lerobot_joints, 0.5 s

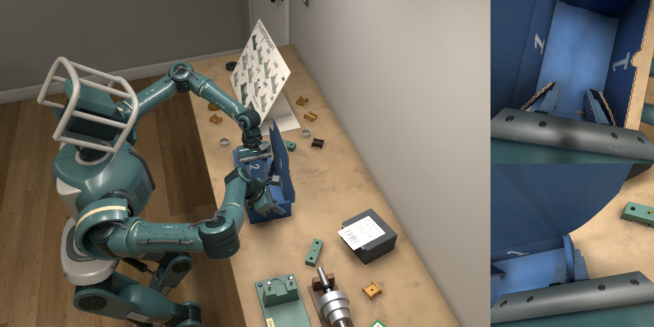R joints 107 30 -116 110 -121 66 92, 535 -108 40, 61 -3 -80, -2 -100 1, 9. L joints 100 32 -108 89 -66 59 -41, 503 65 23, 0 -39 -92, -100 2 -1, 45. Torso joints 320. Base. Camera 281 -1058 1203, 11 71 -69, 97 -22 -7
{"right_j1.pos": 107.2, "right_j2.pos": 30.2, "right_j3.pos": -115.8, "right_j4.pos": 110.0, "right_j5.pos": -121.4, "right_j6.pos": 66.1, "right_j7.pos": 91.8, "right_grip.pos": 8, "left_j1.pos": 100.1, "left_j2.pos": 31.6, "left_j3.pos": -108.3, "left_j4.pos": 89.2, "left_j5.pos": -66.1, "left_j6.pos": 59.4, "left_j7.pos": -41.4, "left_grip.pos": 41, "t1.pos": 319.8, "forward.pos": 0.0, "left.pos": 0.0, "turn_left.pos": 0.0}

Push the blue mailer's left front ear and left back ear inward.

{"right_j1.pos": 106.3, "right_j2.pos": 29.6, "right_j3.pos": -116.5, "right_j4.pos": 109.6, "right_j5.pos": -122.4, "right_j6.pos": 66.0, "right_j7.pos": 92.5, "right_grip.pos": 0, "left_j1.pos": 100.0, "left_j2.pos": 31.0, "left_j3.pos": -108.1, "left_j4.pos": 88.7, "left_j5.pos": -66.1, "left_j6.pos": 59.3, "left_j7.pos": -41.2, "left_grip.pos": 76, "t1.pos": 319.2, "forward.pos": 0.1, "left.pos": 0.0, "turn_left.pos": 0.0}
